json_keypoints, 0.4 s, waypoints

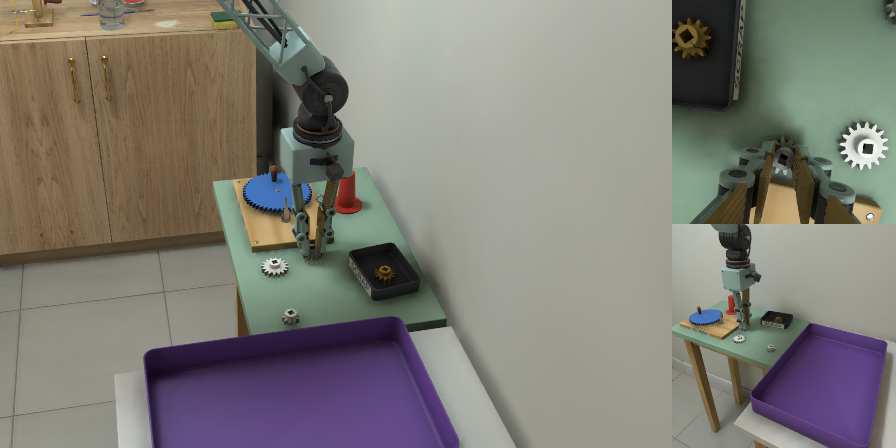R 944 55 837, 0 0 -100, -100 -10 0, 21. Camera 610 -1239 1830, 23 78 -58, 97 -25 5
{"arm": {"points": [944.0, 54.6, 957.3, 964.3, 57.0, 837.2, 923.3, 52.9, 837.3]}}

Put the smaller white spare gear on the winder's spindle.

{"arm": {"points": [943.6, 54.7, 963.3, 953.7, 55.9, 843.4, 933.8, 53.8, 843.3]}}
